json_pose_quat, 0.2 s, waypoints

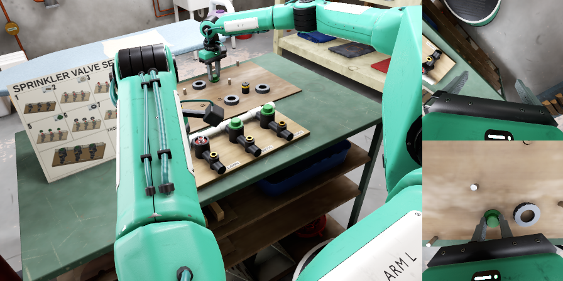R 747 -519 33, 1 0 -100, 50 87 1, 29. L 500 286 240, 0 0 -100, 0 100 0, 110. Base. Camera 255 620 629, 34 -72 -61, -93 -37 -8
{"right": {"position": [0.747, -0.519, 0.033], "rotation": [0.007, 0.258, 0.966, 0.001], "gripper": 0.029}, "left": {"position": [0.500, 0.286, 0.240], "rotation": [0.001, 0.000, -1.000, 0.000], "gripper": 0.110}, "base": [0.000, 0.000, 0.000]}

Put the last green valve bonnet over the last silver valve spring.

{"right": {"position": [0.747, -0.519, 0.048], "gripper": 0.019}}
